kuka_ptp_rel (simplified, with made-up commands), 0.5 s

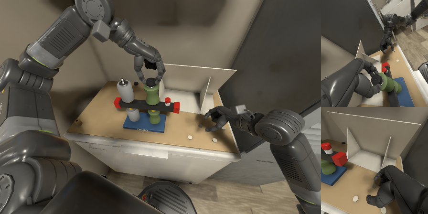R joints 43 30 -34 126 51 -84 55, 420 -40 959, -13 49 -87, 97 26 0, 32, tips 16 15 124, 15 79 125, 6 43 74, -10 40 66, -22 39 59. L joints 106 64 -67 114 111 -82 -1, 388 205 1140, -1 1 -100, -53 85 1, 28, tips 16 -26 124, 25 -68 126, 6 -69 125, -10 -40 60, -21 -39 55. Torso joints 268. Base. Head 23 44. Camera 97 34 1358, 62 29 -73, 40 -92 -2

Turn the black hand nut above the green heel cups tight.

R: PTP_REL {A1 -0.16, A2 0.03, A3 -0.05, A4 -0.09, A5 -0.07, A6 0.17, A7 -0.10}
R: GRIP(31.7)
L: PTP_REL {A1 -5.45, A2 -12.65, A3 3.13, A4 -18.94, A5 17.23, A6 -20.03, A7 -47.91}
L: GRIP(13.3)
L: SET_ring({ring_x 0.1, ring_y -1.2, ring_z -2.3})
L: SET_little({little_x -0.7, little_y -1.0, little_z -2.4})
SET_torso({t1 0.9})
